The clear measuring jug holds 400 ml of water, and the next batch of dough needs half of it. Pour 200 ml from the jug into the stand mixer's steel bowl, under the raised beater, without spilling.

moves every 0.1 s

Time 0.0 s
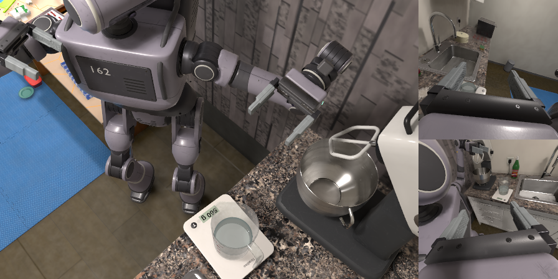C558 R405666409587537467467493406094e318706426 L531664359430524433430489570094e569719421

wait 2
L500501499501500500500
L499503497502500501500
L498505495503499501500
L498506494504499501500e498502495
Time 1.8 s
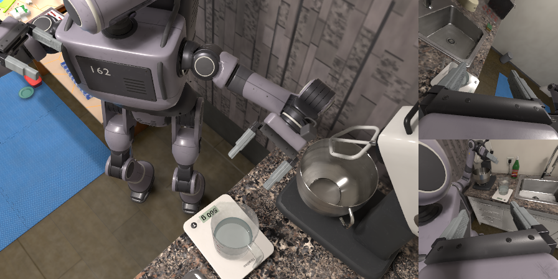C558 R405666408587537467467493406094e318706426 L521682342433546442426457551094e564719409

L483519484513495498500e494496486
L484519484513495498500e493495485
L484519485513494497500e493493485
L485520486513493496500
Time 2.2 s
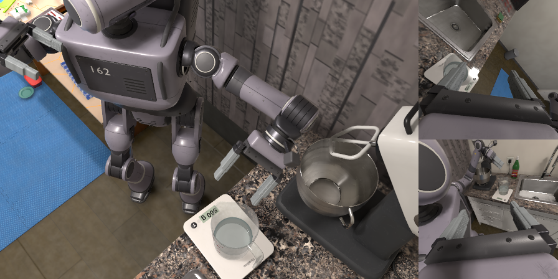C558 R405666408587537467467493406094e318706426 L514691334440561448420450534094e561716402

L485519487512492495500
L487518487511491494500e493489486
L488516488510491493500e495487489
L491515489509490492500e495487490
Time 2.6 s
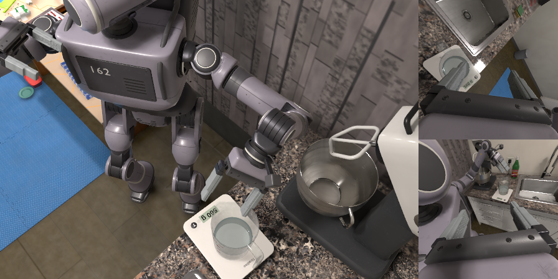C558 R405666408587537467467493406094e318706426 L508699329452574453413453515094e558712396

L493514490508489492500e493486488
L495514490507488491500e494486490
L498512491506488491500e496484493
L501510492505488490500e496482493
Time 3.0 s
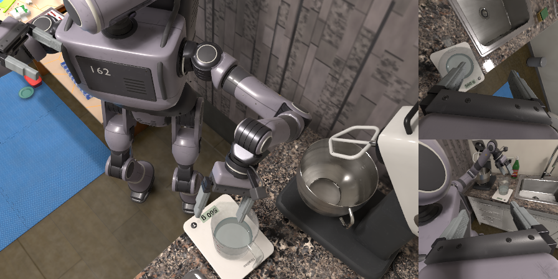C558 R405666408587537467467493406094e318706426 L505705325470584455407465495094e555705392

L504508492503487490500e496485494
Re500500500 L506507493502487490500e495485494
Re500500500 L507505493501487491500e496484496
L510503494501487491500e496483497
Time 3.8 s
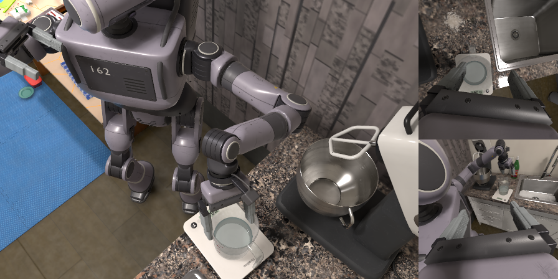C558 R405666409587537467467493406094e318706426 L513708319512588454410490458094e552692389

L514497497498490493500e499489501
L513497498498491494500e498489500
L512497498498492494500e499491501
L511497498498493495500e499492501
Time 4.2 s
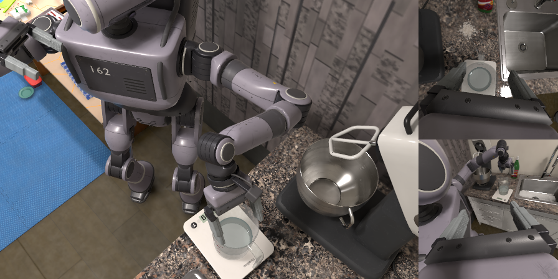C558 R405666409587537467467493406094e318706426 L518707318526585454416497447094e551688389

L509497499498494496500e499493501
L507497500498495497500e499494501
L505498500498496498500e499496500
L504499499e500499500
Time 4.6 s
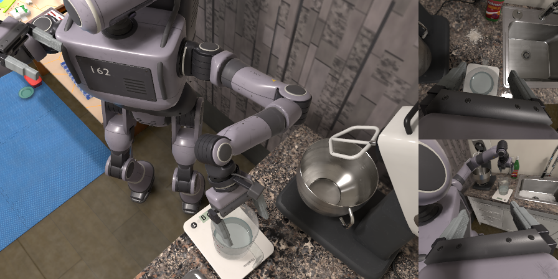C558 R405666409587537467467493406094e318706426 L521706318534582454420499440094e551685390

L502500500500499499500e500499500
L501500500
hold
hold
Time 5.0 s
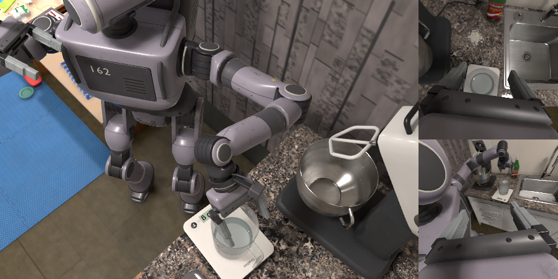C558 R405666409587537467467493406094e318706426 L522706318535582454420500439094e551685390

hold
L501502498
L503505496501500501483
L508510492
L512515487502500502465
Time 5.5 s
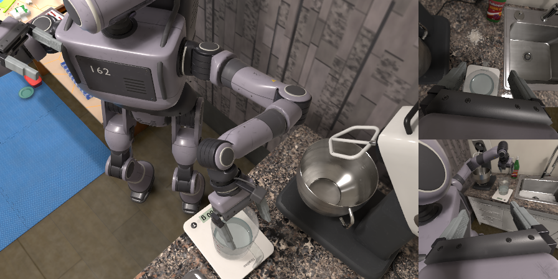C558 R405666409587537467467493406094e318706426 L523708316534583455421500439094e551686390

L514520484503500502500
L515523482504500503460
L514523484503500502475
L511523487502500502500
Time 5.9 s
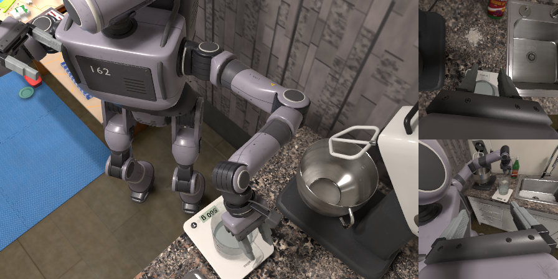C558 R405666408587537467467493406094e318706426 L529716309531586459421500439046e551689389

L506524492
L503524496500501501477
L499521497500504500500
L495516497500507500500
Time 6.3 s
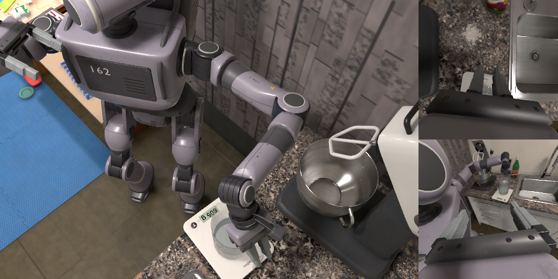C558 R405666409587537467467493406094e318706426 L531727306529587460419500441023e552692389

L491510495500511500500
L488505493500515500500
L485504493501518500500
L484504493501519500500
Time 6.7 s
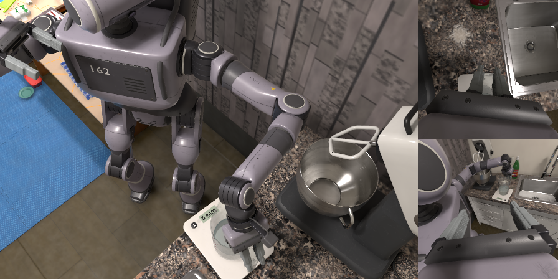C558 R405666409587537467467493406094e318706426 L526729304521586454409500458023e552693389

L484504494501519500500
L484504495500519500500
L483504496500519500500
L483504498501520500500
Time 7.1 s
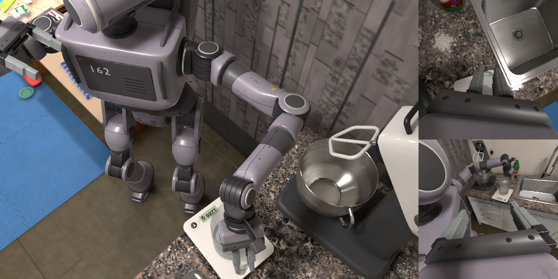C558 R405666409587537467467493406094e318706426 L520729302508586450401500485023e552694389

L483504499501520500500e500497500
L483504500501519500500e500498500
L483504501501518500500
L483504502501519500500
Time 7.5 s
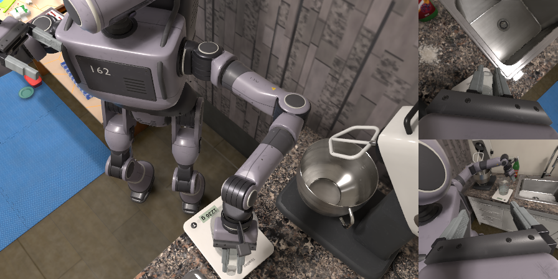C558 R405666409587537467467493406094e318706426 L514729301495586450400500509024e553694389

L483504504500519500500
L483504505500519500510
L484504506501519500500
L484504507501519500515
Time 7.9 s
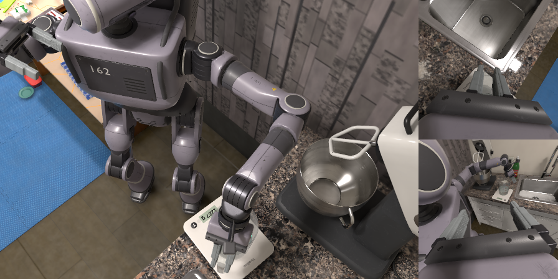C558 R405666409587537467467493406094e318706426 L506728303480586453408500539024e553695390

L484504508501519499500
L486499508500518500500
L489494507499513500500
L493488505497506499500
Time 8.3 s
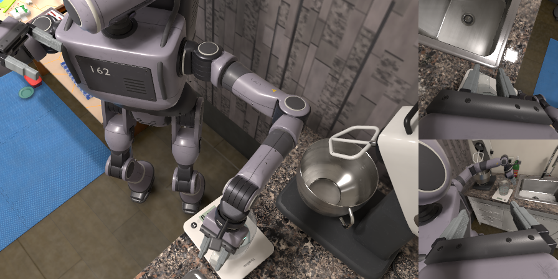C558 R405666408587537467467493406094e318706426 L501729306470586459420501560039e553695389

L496481502494498499500
L498478499492491499500
L499481498491486499500
L498486498491485499500
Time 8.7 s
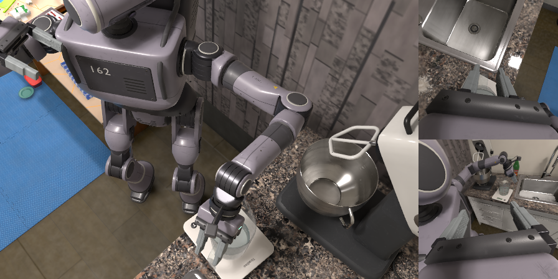C558 R405666409587537467467493406094e318706426 L499721307476582448415508551039e554694391

L496493499490485499500
L494498500490484500500
L492500501491484500500
L492500501491484499500e495496495
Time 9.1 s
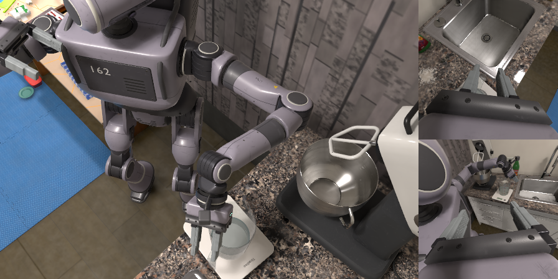C558 R405666409587537467467493406094e318706426 L497719307491574433405514529039e554693391

L492500501490484499500
L493500502490484499500
L493500502490484500500
L493500502490484500500
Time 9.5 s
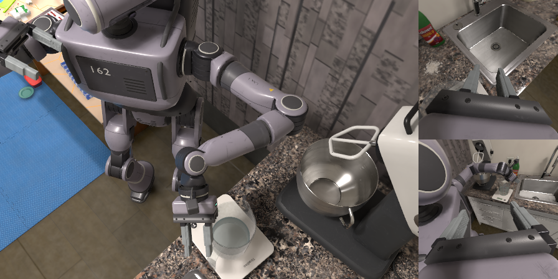C558 R405666409587537467467493406094e318706426 L494719307507565424402518507039e550692387

L493500502490484499500
L493500502490483499500
L493500503491484499500
L493501503491484499500
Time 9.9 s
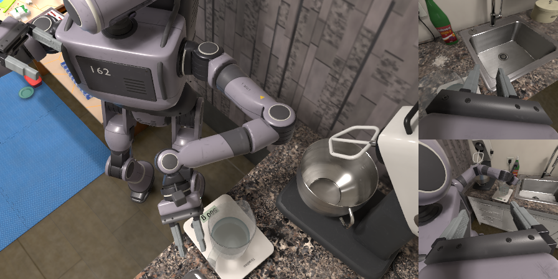C558 R405666408587537467467493406094e318706426 L491719308529552420404518477039e541693380

L494501503490484499500e474497484
L495502503490484499493e474491486
L497505504490484499500e472489487
L499512505491483499500e474495488
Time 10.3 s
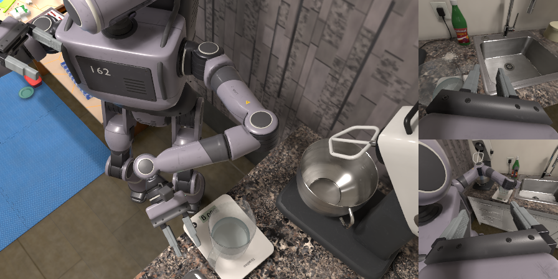C558 R405666409587537467467493406094e318706426 L489720310549540422413515453039e530690374

L502517505491484499500e474500489
L505522505491484500500e475505490
L506524505491484500500e475506491
L506525506491485499500e474504492
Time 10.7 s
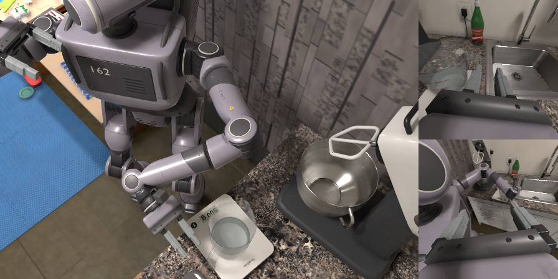C558 R405666409587537467467493406094e318706426 L490729312567529432427508432032e519692370

L505523506491486499500e471499493
L505519505493488499500e473495495
L503513503495492500500e480495497
L502507502497495500500e490498499
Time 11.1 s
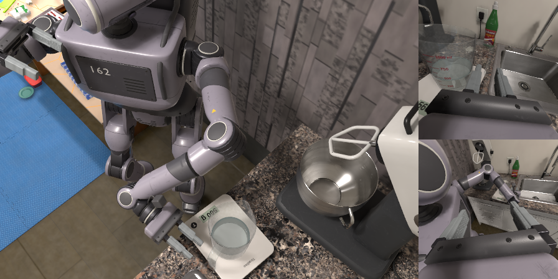C558 R405666408587537467467493406094e318706426 L492737314578521441440501420032e509691368

Le497499500
hold
L500500500
hold
hold
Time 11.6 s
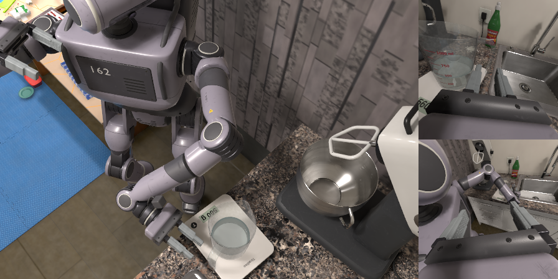C558 R405666409587537467467493406094e318706426 L492738315580520443442500419032e507691368

L501500498
L504500496500499500500
L509501493500498500500
L512502489500497500500
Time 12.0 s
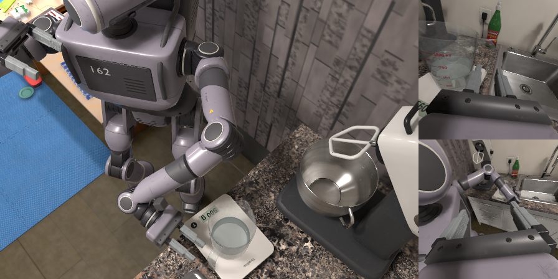C558 R405666409587537467467493406094e318706426 L494738313580520444443500418032e508691368

L514503487500497500500
L515503488500498500500
L515503490
L514503491
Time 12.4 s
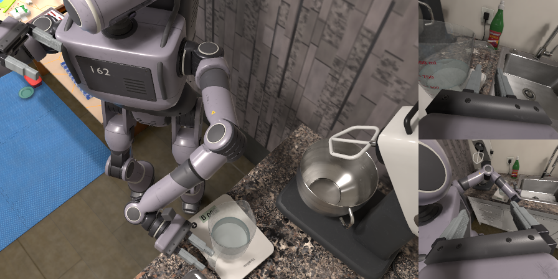C558 R405666408587537467467493406094e318706426 L500739308582520447445500416032e510692368

L512504492
L511503493
L508502495
L504501497
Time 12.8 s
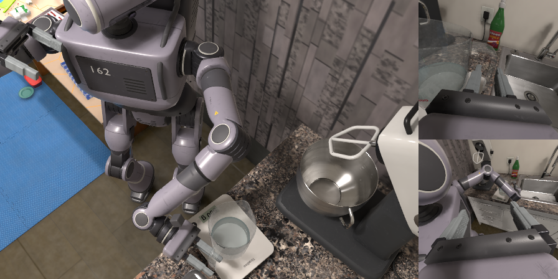C558 R405666408587537467467493406094e318706426 L505740305582520447445500416032e512693368

L501501499
L500500500
L500500500500499500469
hold
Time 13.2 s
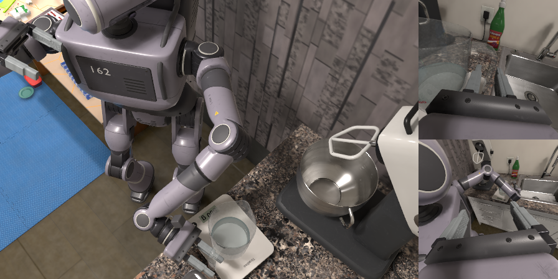C558 R405666409587537467467493406094e318706426 L505740305582520447446500416032e512693368

hold
hold
hold
hold
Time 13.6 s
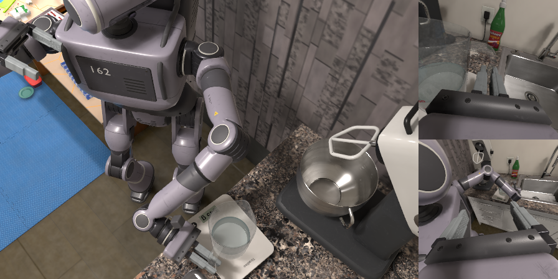C558 R405666409587537467467493406094e318706426 L505740305583520447446500416013e512693368

hold
hold
L500499500
L500498500
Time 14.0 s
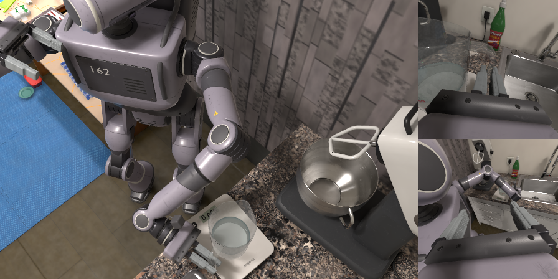C558 R405666408587537467467493406094e318706426 L505740305583520447446500416013e512693368

L500496500
L500493500
L500489500
L501486501500501500500
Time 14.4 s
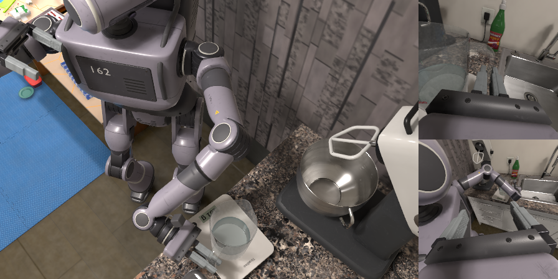C558 R405666408587537467467493406094e318706426 L505739305582521447446500416013e513692368

L502483501
L504479501499501500500
L507475502499502501500
L510472502499503501500
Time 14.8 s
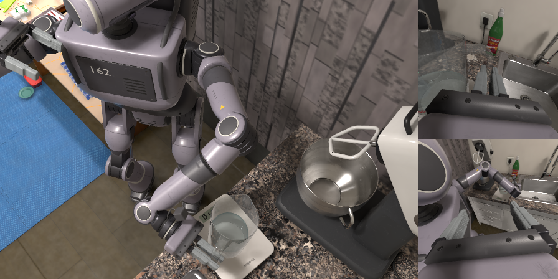C558 R405666408587537467467493406094e318706426 L507730305581521445444496417013e517687370

L514471503498504501500
L517470504497506502500e527480515
L520471505497507503500
L522472505497507503500
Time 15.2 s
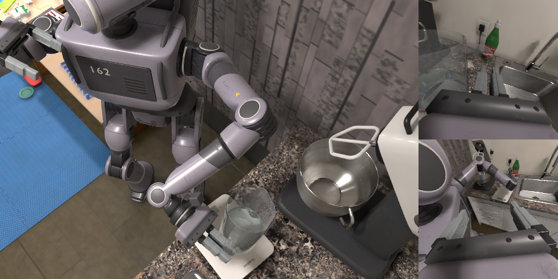C558 R405666408587537467467493406094e318706426 L514718306575521437438489423013e529679377

L523474505496507504500
L524474506494507505500
L524475507494507505500
L524477508494506505500
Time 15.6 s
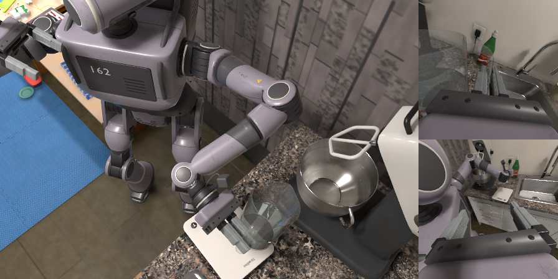C558 R405666408587537467467493406094e318706426 L524707308566521428431477431013e546677388

L522478508494505505500
L520478509494505506500
L517478510493503506500
L516479511493502506500
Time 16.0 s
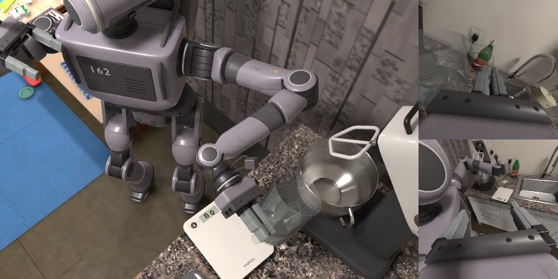C558 R405666408587537467467493406094e318706426 L534698312558519421430463439013e558681399

L514481511494501506500
L512482511494500507500
L510484510494500507500
L510485509494500506500
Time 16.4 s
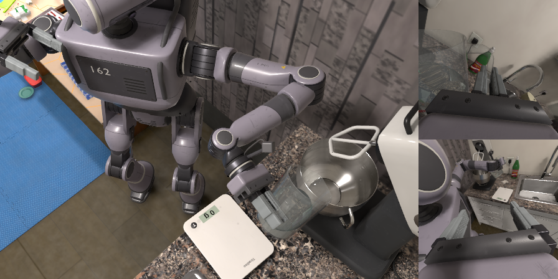C558 R405666408587537467467493406094e318706426 L539691316556518419435449444013e564686407

L509487509495500506500
L508487508495500506500
L507489507495500505500
L506492506496500504500
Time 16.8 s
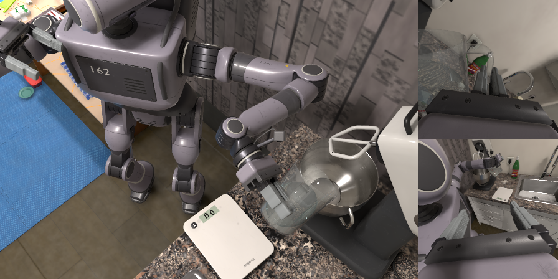C558 R405666408587537467467493406094e318706426 L543687319554516418440439448013e567690411

L505493505497500503500
L503494504497500502500
L502495503498500502500
L502497502499500501500
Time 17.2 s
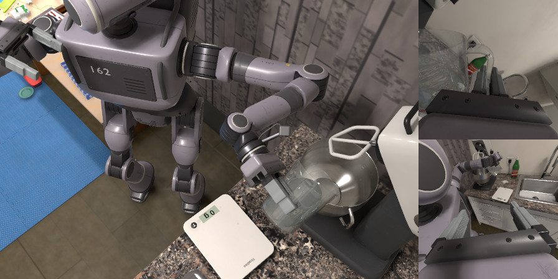C558 R405666408587537467467493406094e318706426 L545685321553515417443434452013e568692413

L501497502
L500498501500500500500
L500498501
hold
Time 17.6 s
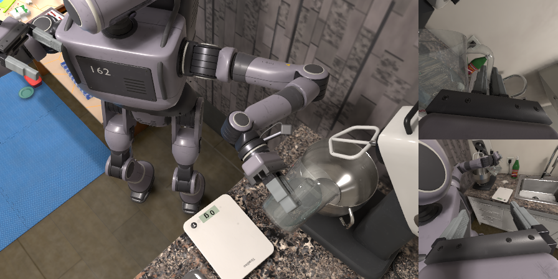C558 R405666408587537467467493406094e318706426 L545684321553515417444433452013e568692414

hold
hold
hold
hold
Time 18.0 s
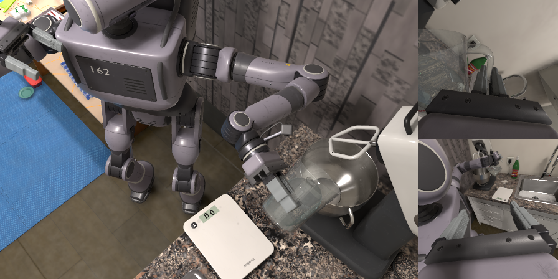C558 R405666408587537467467493406094e318706426 L545684321553515417444433452013e568692414

hold
hold
hold
hold
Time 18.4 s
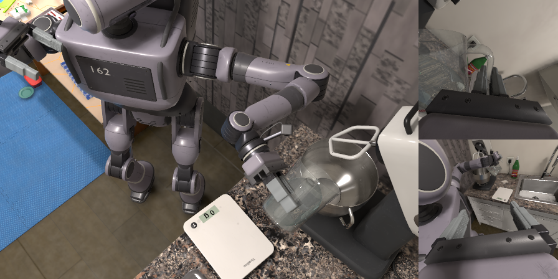C558 R405666408587537467467493406094e318706426 L545684321553515417444433452013e568692414

hold
hold
hold
hold
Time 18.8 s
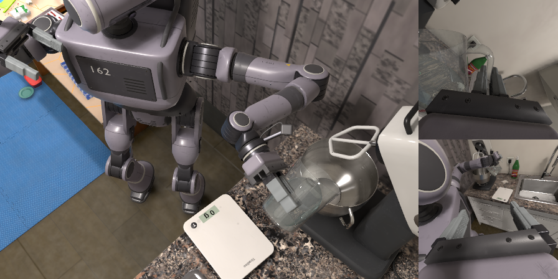C558 R405666408587537467467493406094e318706426 L545684321553515417444433452013e568692414

hold
hold
hold
hold
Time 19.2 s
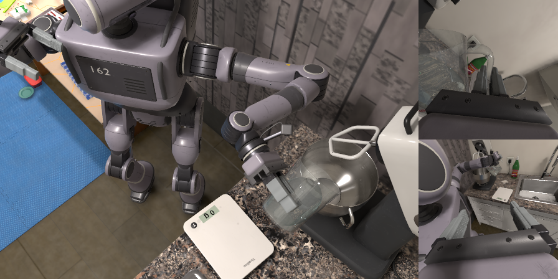C558 R405666408587537467467493406094e318706426 L545684321553515417444433452013e568692414

hold
L500498501499500500500
L502496501
L503495501498500501500
